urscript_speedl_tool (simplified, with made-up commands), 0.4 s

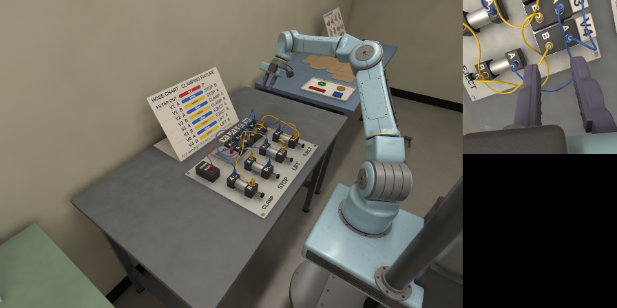R 160 491 1036, -38 86 -33, -70 -3 72, 26. Base. Camera 747, -1 64 76, 100 1 0

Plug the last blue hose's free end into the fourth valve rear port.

halt
